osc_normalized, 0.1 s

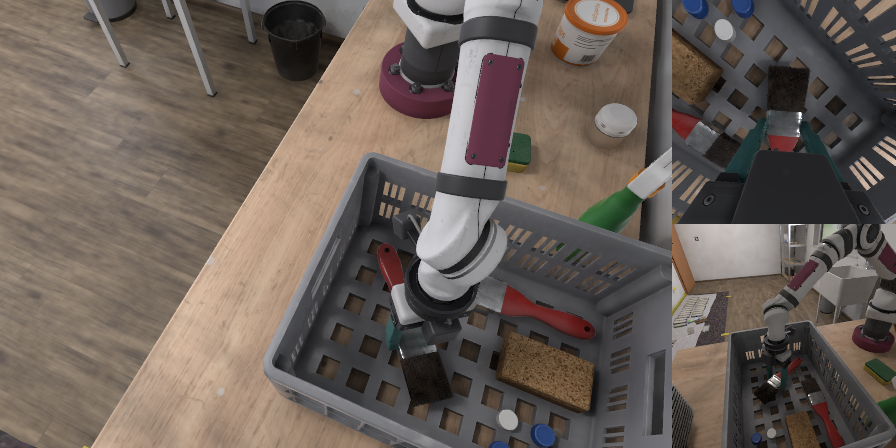R 442 -255 47, 6 -1 -100, -17 -99 0, 50. Camera 532 -412 602, -45 20 -87, 38 93 2

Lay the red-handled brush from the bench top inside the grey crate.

[0.002, -0.002, -0.027, 0.000, 0.000, 0.000, 0.00]
